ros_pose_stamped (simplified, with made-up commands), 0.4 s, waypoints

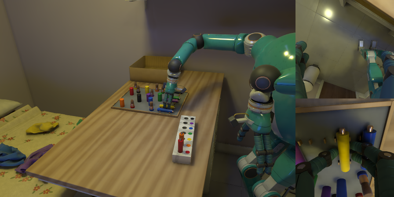R 529 -231 807, 15 -1 -99, 42 90 6, 22, tips 0 -21 145, 12 17 146, -12 19 146. L 375 378 955, 0 0 -100, 0 -100 0, 126, tips 0 75 145, 12 -74 147, -12 -74 147. Camera 706 899 1411, -5 -90 -44, -100 8 -4
right_pose: {position: {x: 0.5288, y: -0.2308, z: 0.8066}, orientation: {x: 0.218, y: 0.973, z: 0.013, w: 0.074}}
right_gripper: {position: 0.0219}
right_thumb: {thumb_x: 0.0000, thumb_y: -0.0206, thumb_z: 0.1455}
right_index: {index_x: 0.0115, index_y: 0.0174, index_z: 0.1458}
right_middle: {middle_x: -0.0115, middle_y: 0.0193, middle_z: 0.1464}
left_pose: {position: {x: 0.3752, y: 0.3784, z: 0.9552}, orientation: {x: 1.000, y: 0.000, z: 0.000, w: 0.000}}
left_gripper: {position: 0.1261}
left_thumb: {thumb_x: 0.0000, thumb_y: 0.0751, thumb_z: 0.1455}
left_index: {index_x: 0.0115, index_y: -0.0740, index_z: 0.1466}
left_middle: {middle_x: -0.0115, middle_y: -0.0740, middle_z: 0.1466}

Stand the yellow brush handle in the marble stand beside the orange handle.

right_pose: {position: {x: 0.5296, y: -0.2303, z: 0.8067}, orientation: {x: 0.218, y: 0.973, z: 0.012, w: 0.074}}
right_gripper: {position: 0.0023}
right_thumb: {thumb_x: 0.0000, thumb_y: -0.0167, thumb_z: 0.1447}
right_index: {index_x: 0.0115, index_y: 0.0144, index_z: 0.1468}
right_middle: {middle_x: -0.0115, middle_y: 0.0153, middle_z: 0.1464}
left_pose: {position: {x: 0.3753, y: 0.3784, z: 0.9552}, orientation: {x: 1.000, y: 0.000, z: 0.000, w: 0.000}}
